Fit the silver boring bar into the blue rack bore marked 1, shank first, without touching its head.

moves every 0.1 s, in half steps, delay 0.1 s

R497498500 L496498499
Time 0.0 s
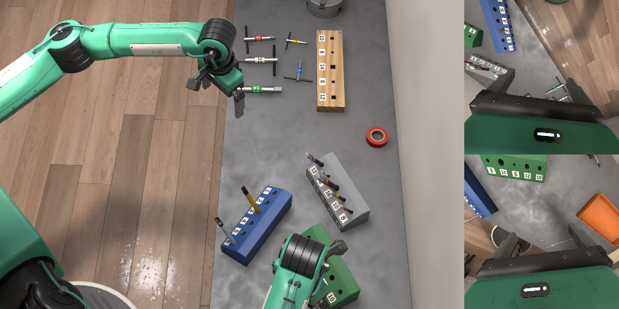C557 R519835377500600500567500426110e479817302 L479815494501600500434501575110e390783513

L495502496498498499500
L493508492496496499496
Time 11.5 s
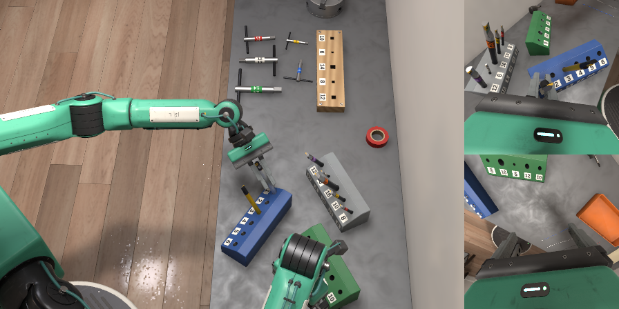C557 R519834377500600500567500426110e479817302 L508868465549555432413528460011e388839503

L501506498
L502506497
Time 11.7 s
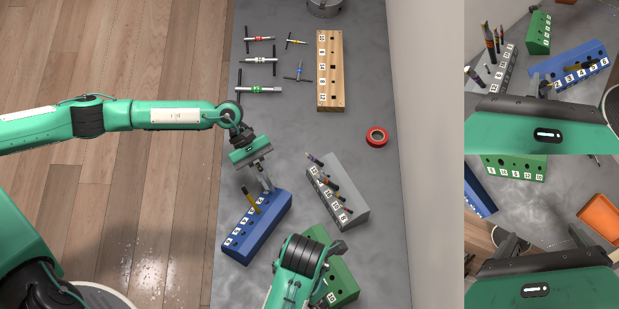C557 R519834377500600500567500426110e479817302 L509869464549555432413528460011e388839502

L502508497
L502508497
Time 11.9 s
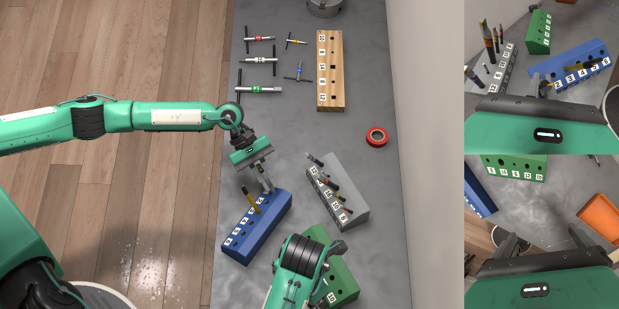C557 R519834377500600500567500426110e479817302 L509870464549555432413528460011e389839501

L502508497
hold
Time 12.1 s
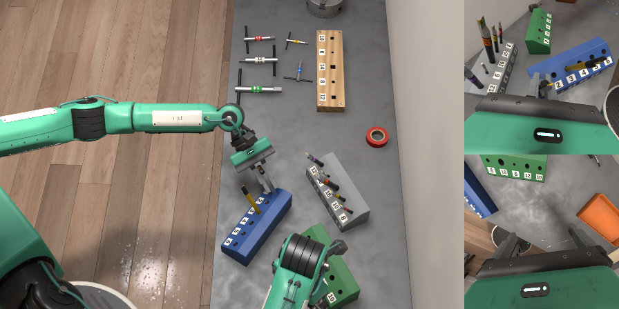C557 R519834377500600500567500426110e479817302 L510871464549555432413528460011e389840500

hold
hold
L500500500500500500519
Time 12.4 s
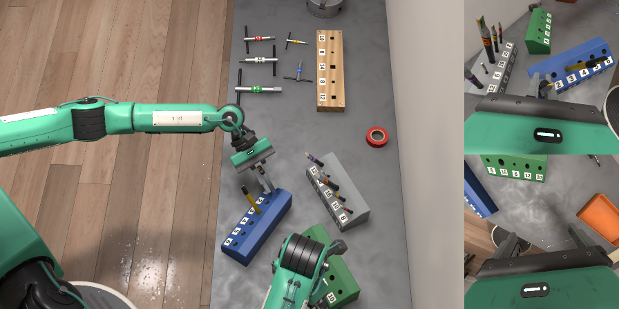C557 R519834377500600500567500426110e479817302 L510871464549555432413528460011e389839500

L499500502
L497498500
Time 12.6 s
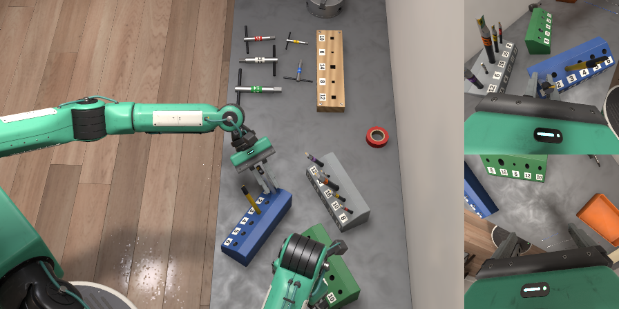C557 R519835377500600500567500426110e479817302 L510871464549555432413528460030e390839500

hold
L491494506
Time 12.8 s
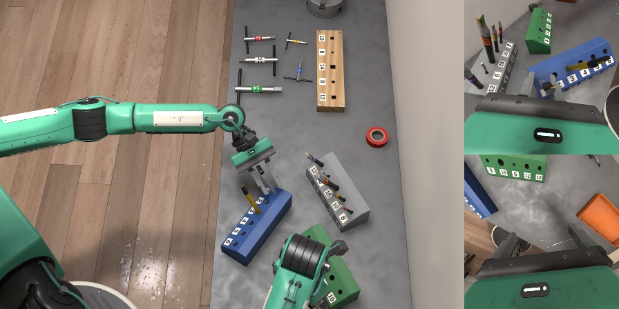C557 R519835377500600500567500426110e479817302 L510871464549555432413528460030e389839500

L488494513
L484490525
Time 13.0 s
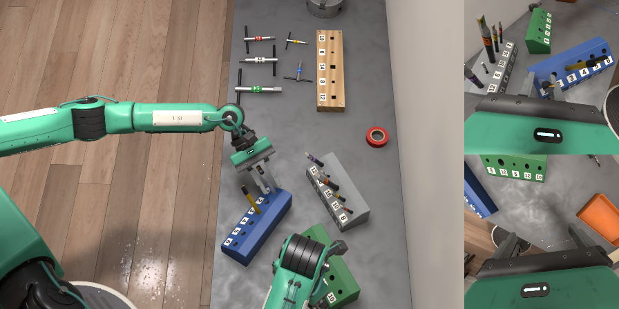C557 R519834377500600500567500426110e479817302 L509871465549555432413528460030e388840502

L479486534
L472480544
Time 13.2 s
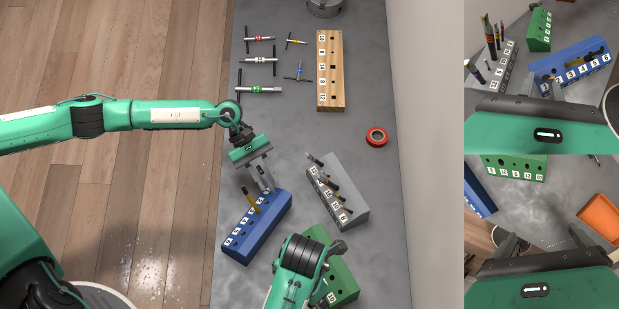C557 R519834377500600500567500426110e479817302 L507870469549555432413528460030e387840504

L468478549
L470472547
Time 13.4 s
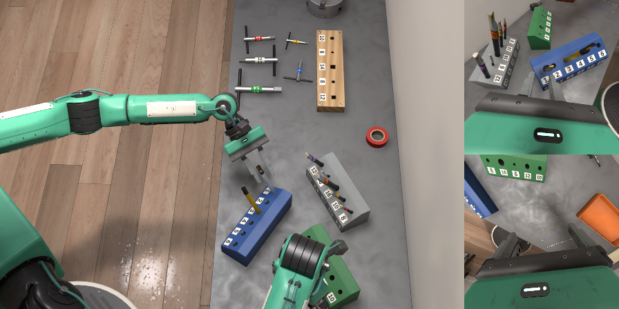C557 R519834377500600500567500426110e479817302 L504868474549555432413528460030e384839508

L473468542
L477460538
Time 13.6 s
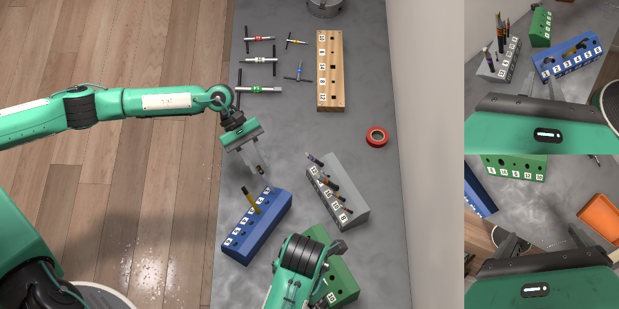C557 R519834377500600500567500426110e479817302 L501864479549555432413528460030e381838511

L479454532
L481452526
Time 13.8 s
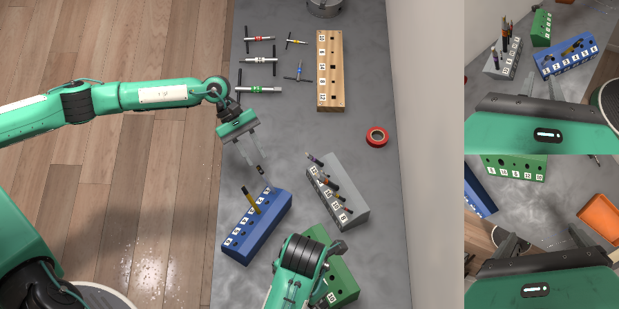C557 R519834377500600500567500426110e479817302 L499860482549555432413528460030e379837514

L484458521
L489468514
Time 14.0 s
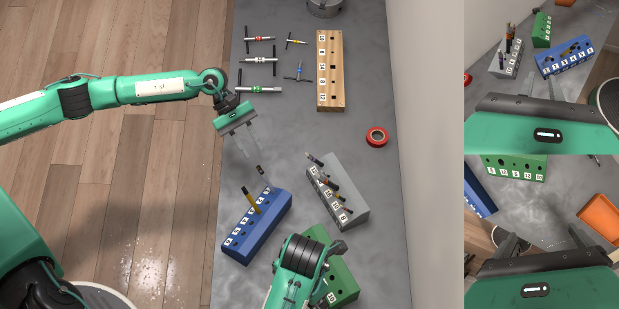C557 R519834377500600500567500426110e479817302 L498855484549555432413528460030e378835517

L493480510
L495490504
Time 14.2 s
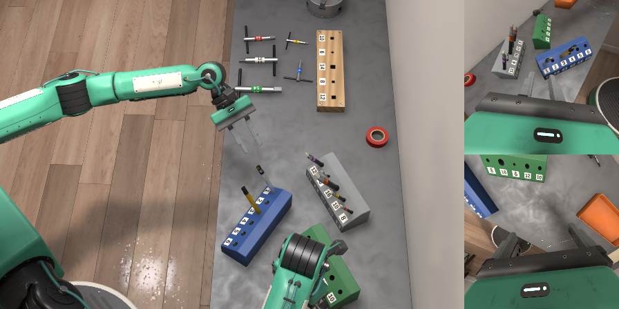C557 R519834377500600500567500426110e479817302 L497853486549555432413528460030e378834517

L497494500
hold
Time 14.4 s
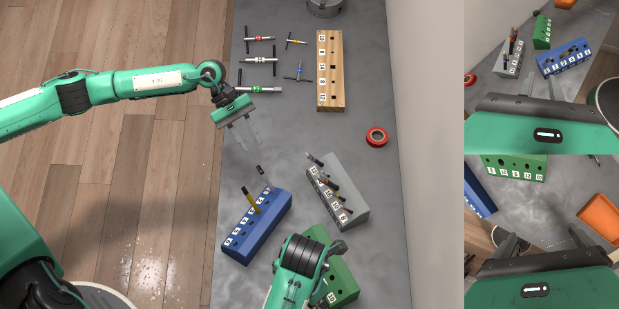C557 R519835377500600500567500426110e479817302 L497853486549555432413528460030e378834518

hold
hold
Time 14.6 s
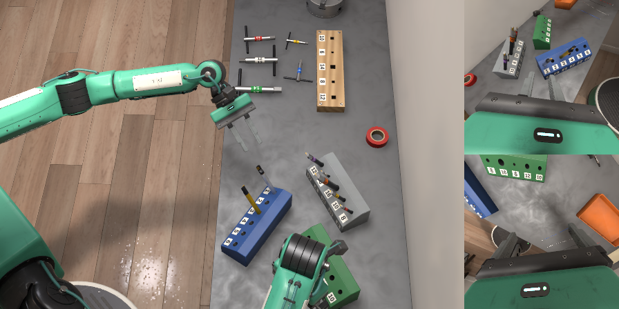C557 R519834377500600500567500426110e479817302 L497853486549555432413528460030e378834518

hold
hold
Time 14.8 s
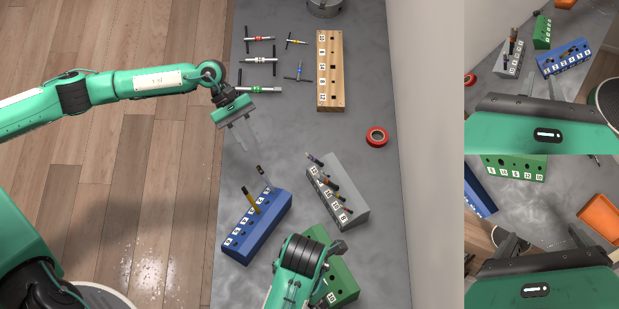C557 R519834377500600500567500426110e479817302 L497853486549555432413528460030e378834518

hold
hold
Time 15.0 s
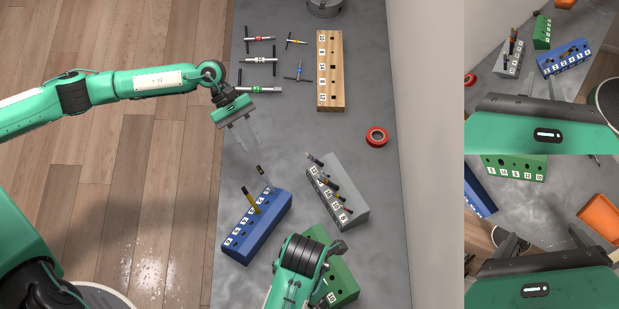C557 R519834377500600500567500426110e479817302 L497853486549555432413528460030e378834518

hold
hold
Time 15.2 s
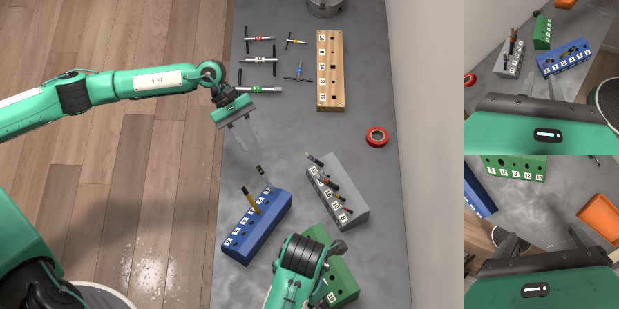C557 R519834377500600500567500426110e479817302 L497853486549555432413528460030e378834518

done
